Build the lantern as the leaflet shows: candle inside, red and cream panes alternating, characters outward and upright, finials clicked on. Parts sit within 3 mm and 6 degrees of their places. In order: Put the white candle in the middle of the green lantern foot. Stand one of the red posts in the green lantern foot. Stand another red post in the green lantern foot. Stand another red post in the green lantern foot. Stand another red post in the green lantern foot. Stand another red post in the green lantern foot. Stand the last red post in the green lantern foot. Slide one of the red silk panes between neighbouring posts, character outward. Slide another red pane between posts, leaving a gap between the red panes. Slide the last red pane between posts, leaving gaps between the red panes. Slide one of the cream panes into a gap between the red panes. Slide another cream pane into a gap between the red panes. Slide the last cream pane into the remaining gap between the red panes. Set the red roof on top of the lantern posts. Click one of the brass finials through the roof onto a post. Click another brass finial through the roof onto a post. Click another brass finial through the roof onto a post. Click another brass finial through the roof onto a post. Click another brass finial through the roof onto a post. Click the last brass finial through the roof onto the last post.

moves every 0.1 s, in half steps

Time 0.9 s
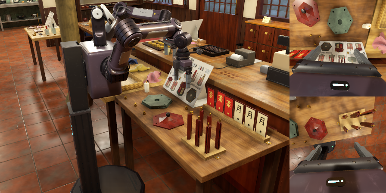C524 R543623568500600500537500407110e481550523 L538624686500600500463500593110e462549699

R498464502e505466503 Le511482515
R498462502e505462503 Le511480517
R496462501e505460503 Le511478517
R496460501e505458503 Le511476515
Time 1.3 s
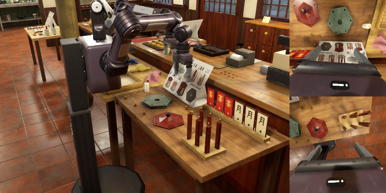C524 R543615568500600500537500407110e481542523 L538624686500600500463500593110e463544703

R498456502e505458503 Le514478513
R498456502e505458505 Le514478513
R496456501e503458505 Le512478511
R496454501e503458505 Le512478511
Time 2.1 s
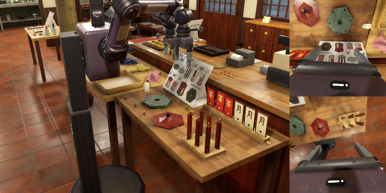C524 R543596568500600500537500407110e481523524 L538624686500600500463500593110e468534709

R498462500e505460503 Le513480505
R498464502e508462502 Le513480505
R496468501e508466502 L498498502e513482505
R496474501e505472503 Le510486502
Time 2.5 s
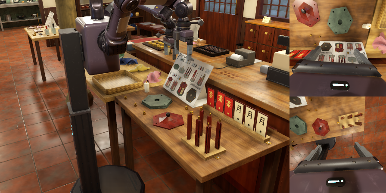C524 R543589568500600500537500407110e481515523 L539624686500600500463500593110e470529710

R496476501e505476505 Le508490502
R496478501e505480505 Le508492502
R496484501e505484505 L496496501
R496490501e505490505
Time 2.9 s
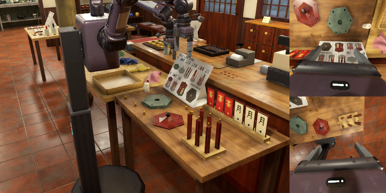C524 R543585568500600500537500407110e481511523 L538624686500600500463500593110e471526711

R498492502
hold
hold
R496498501
hold
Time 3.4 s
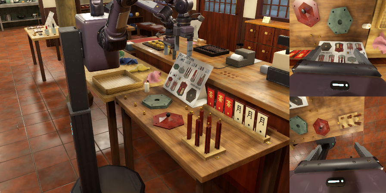C524 R543585568500600500537500407110e481511523 L538624686500600500463500593110e471526711

R496498497500502498500
R498498491502504498500
R499498484502506498500
R501500478505508497500
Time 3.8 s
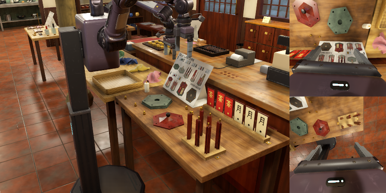C524 R544585566501600501534501406110e480512521 L538624686500600500463500593110e471526711

R502500472507508497500e487510483
R501502465507510497500e485510483
R502506464507512495500e485518476
R500510461509514496500
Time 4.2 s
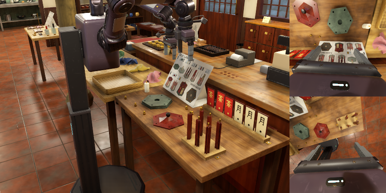C524 R545586557504600508525507404110e476516516 L538624686500600500463500593110e471526711

R498514461511514498500
R498520461511514498500
R498526463513514499500
R494532468515512499500
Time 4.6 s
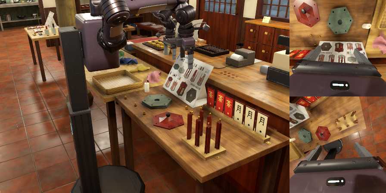C524 R545592548506598518515517403110e472525508 L538624686500600500463500593110e471526711

R493538474515510499500e491552467
R494544482514510501500e498558469
R493550492514508503500e506560473
R495554503514504503500e511564476
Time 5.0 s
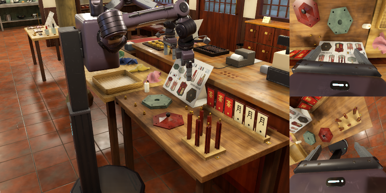C524 R545603545506596529508528404110e469538500 L538623686500600500463500593110e471526711

R495556513513500505500e519564479
R495558523513496505500e524568483
R497556534511494504500e531566488
R497554542507492504500e536560493
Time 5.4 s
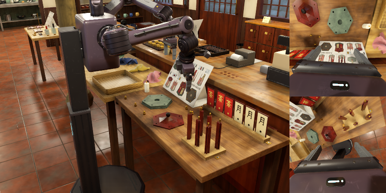C524 R545616551502592538510538408110e473552497 L538623686500600500463500593110e471526711

R496550548505488503500e541556498
R497546553504486503500e550552506
R497542553502484502500e551542509
R497536553500482502500e554530515
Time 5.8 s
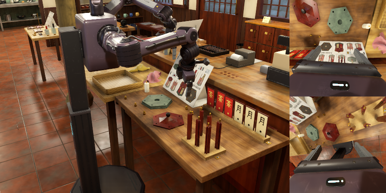C524 R545627562495591540520540411110e483563497 L538623686500600500463500593110e471526711

R497530551496482499500e556522518
R498528547492480498500
R500522539491480496500
R501518533489480496500e548504522
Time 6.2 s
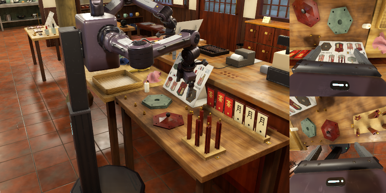C524 R545632571491593534532535412110e494566501 L538623686500600500463500593110e471526711

R503514525487482495500e548490526 Le505500497
R505512517485484493500e542486525
R508506512483482492500e541480527
R509504506483484492500e537476526 Le503502496
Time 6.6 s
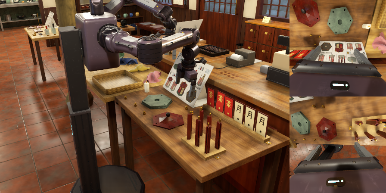C524 R547635575491597521547523415110e502564506 L538623686500600500463500593110e471526711

R510502500483488492500e532476525
R509498496483490492500e526474522
R508498491485490493500e521474519
R508496489487492493500e517478516
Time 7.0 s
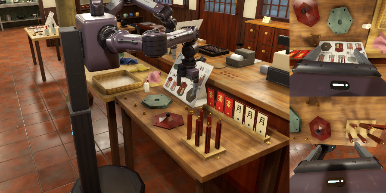C524 R550636574496600509555510417110e507559510 L538623686500600500463500593110e471526711

R508494489487494493500e515476515
R508496489489494494500e513480515
R506494491491496496500e512486513
R503494495495498497500e510486512
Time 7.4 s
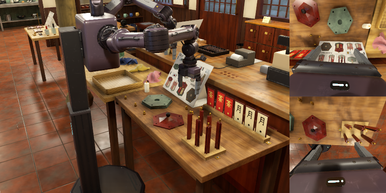C524 R552635571499600501558501418110e509555513 L538624686500600500463500593110e471526711

R500496498496498497500e507490508
R498498500
hold
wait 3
R496496501
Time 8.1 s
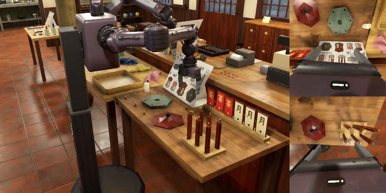C524 R553635571500600500559500419110e509554513 L538623686500600500463500593110e471526711

R494496501
hold
hold
L495502503500500500460
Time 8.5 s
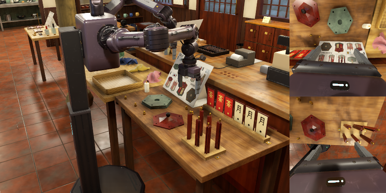C524 R552634571500600500559500419110e509554513 L538624686500600500463500593110e471526711

L487514512500500500460e501518516
L476528526500500500460e496532538
R497496504 L465542540500500500460e489546553
L458552546500500500464e483558562
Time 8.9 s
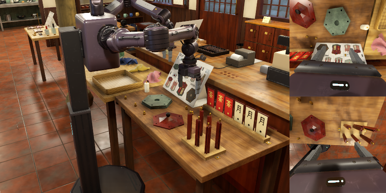C524 R552634571500600500559500419110e509554513 L533631692500600500463500593071e469532719

L452558551e477562563
L450560553e470554555
L450562553e468546546
L450562551e464552546
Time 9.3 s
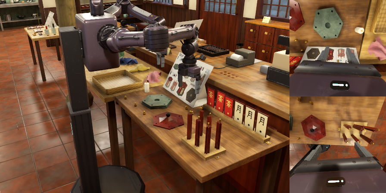C524 R552634571500600500559500419110e509554513 L523645704500600500463500593056e462544732

L450562553
L450564555
L452562553498500498500e458546532
L450562553e457550530
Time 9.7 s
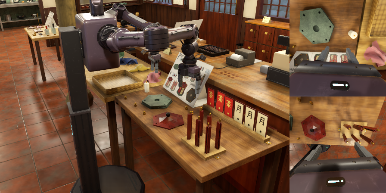C524 R552634571500600500559500419110e509554513 L512659716500600500463500593056e452554741

L450562553e458546524
L452562551e459544520
L455556548e462538516
L463546541e469536512
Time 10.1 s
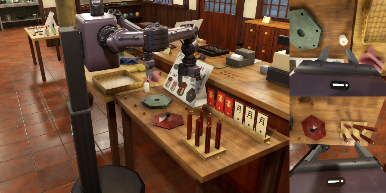C524 R552634571500600500559500419110e509554513 L503672726500600499464501593056e442564746

L471536531e482526508
L479526520e491512502
L489510512e500506502
L495502503e504504501
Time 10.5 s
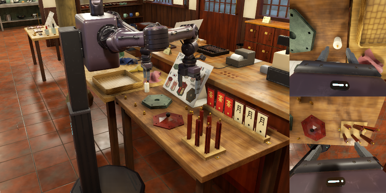C524 R552634571500600500558500419110e509554513 L499678731500600500463501593056e438567747

Le504504499
hold
hold
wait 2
L496498499
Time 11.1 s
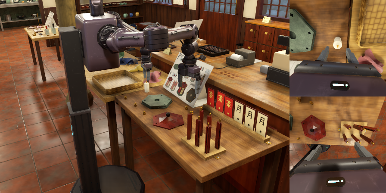C524 R552634571500600500559500419110e509554513 L499678731500600500463501593056e438568747

hold
hold
L498498500
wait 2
L496518497
L496538497
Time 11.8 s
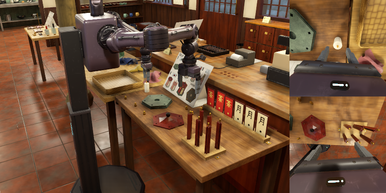C524 R552634571500600500559500419110e509554513 L498679731501600500463501593056e438568747

L496552497
L498554500
L498548500
L498536500
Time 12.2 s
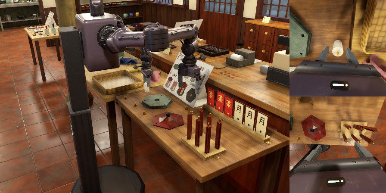C524 R552634571500600500558500419110e509554513 L498690730500600499463501593056e442574745

L498518500
L498504500
hold
L496498499502500500468
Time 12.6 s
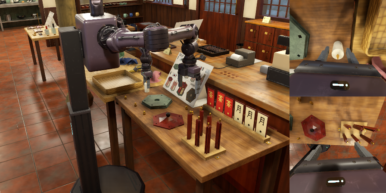C524 R552634571500600500559500419110e509554513 L498693730500600500463501593056e443575745

L498498500
L498498500500500500500
L498498500
hold
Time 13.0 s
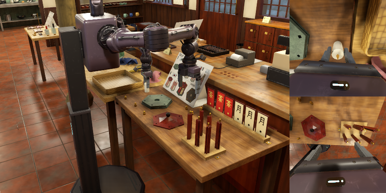C524 R552634571500600500559500419110e509554513 L498693730500600500463500593042e443575745

hold
hold
L498488500e506488499
L498478500e502488500
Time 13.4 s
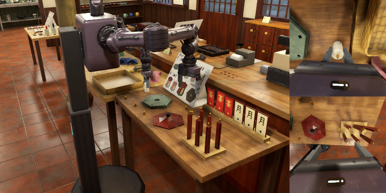C524 R552634571500600500559500419110e509554513 L498692730500600500463500593035e443574745

L500474500e498490502
L498480500
L498488500
L498494500
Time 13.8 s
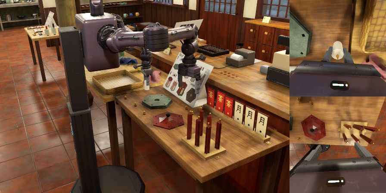C524 R552634571500600500559500419110e509554513 L498688730500600500463500593035e442572746

hold
hold
L506492481500506500500
L513486458500512500500
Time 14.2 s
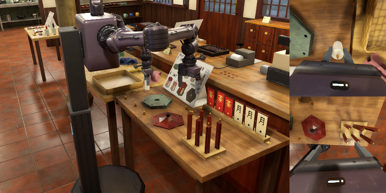C524 R552634571500600500559500419110e509554513 L499687727500600500466500594035e442572745

L520482437500516500500
L522480425500520500500
L526482416500524500500e556494477
L529484412500526500500e563496470
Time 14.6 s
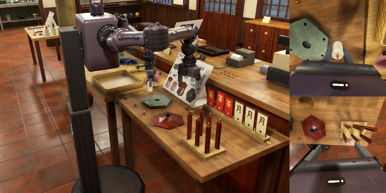C524 R552634571500600500559500419110e509554513 L505684710500600500482500598035e451571742

L529488410500526500500e565504465
L529492410500526500500e563506462
L529494412500524500500e564504456
L526494416498522500500e559506455
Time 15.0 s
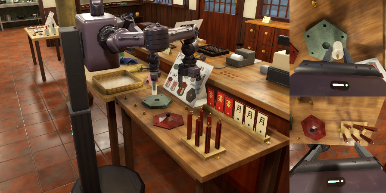C524 R552634571500600500559500419110e509554513 L512682690500600500502500600035e465572734

L521496429498520500500e550504457
L515502446500516500500
L509512469500510500500
L502520488
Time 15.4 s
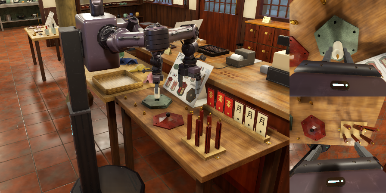C524 R552634571500600500558500419110e509554513 L516683680499600500512500599035e474573726

L498514498
hold
hold
L498498500500502500500
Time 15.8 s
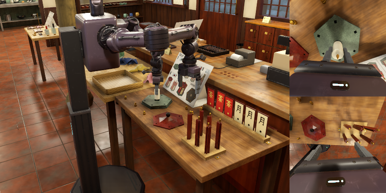C524 R552634571500600500559500419110e509554513 L516685680500600500512500599035e474575725

hold
hold
hold
hold
L495498503
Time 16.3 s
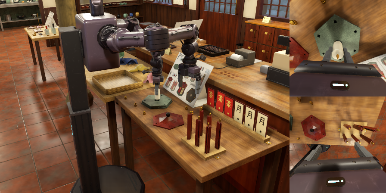C524 R552634571500600500558500419110e509554513 L516685679499600500513500599035e474575725

hold
hold
L498500502
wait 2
L498506502
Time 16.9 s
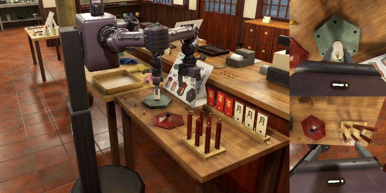C524 R552634571500600500559500419110e509554513 L516685680499600500513500599035e474575725

L496514501
L496516501
L498512502
L498512502
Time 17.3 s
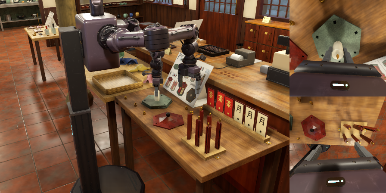C524 R552634571500600500559500419110e509554513 L515689680499600500513500599035e474577725

L498514502
L498512502
L498508502
L498504502
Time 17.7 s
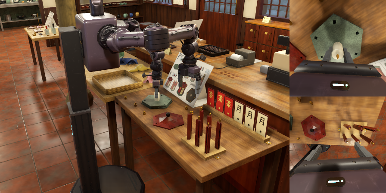C524 R552634571500600500558500419110e509554513 L515691680499600500513500599035e474578724

hold
hold
L498502502500500500521
hold
hold
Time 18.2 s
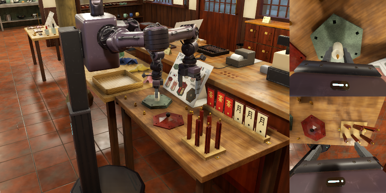C524 R552634571500600500559500419110e509554513 L515691680500600500513500599036e474578724

hold
hold
hold
L498494500
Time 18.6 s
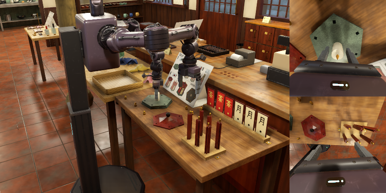C524 R552634571500600500559500419110e509554513 L515692680499600500513500599056e474579724

L498474500
L498452502
L498428502e496458511
L498412502e493448513
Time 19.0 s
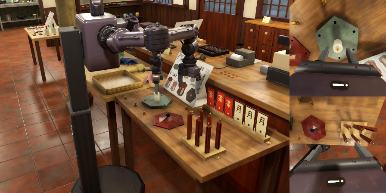C524 R552634571500600500559500419110e509554513 L516679680500600500513500599056e473573726

L498402502e488446516
L496400501e487450512
L496406501e488452508
L498418500e491456504
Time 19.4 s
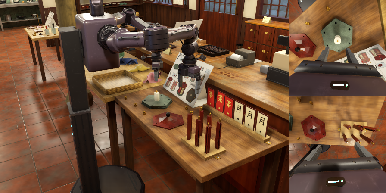C524 R552634571500600500559500419110e509554513 L515658680500600500513500599056e470561730

L498438502e494460501
L498456502e500456492
L496478501
hold
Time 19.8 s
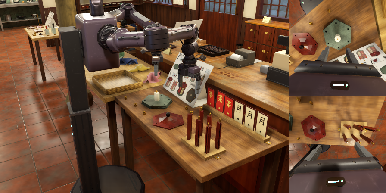C524 R552634571500600500559500419110e509554513 L515650680500600500513500599056e468553730

hold
hold
R496494501 L498496502
R496484501e505482505 L498484502e502488498
R498470502e505464505 L498470500e502470498
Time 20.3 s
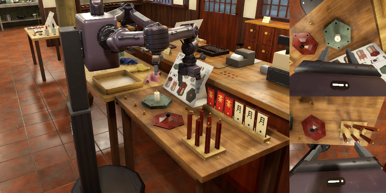C524 R552633571500600500558500419110e509553513 L516648680499600500513500599056e468552730

R498456502e505458505 L496458499e502462498
R496450501e505458505 L496452501e500458500
R496452501e505458505 L498452502e500458498
R496460501e505460505 L498462502e502464498
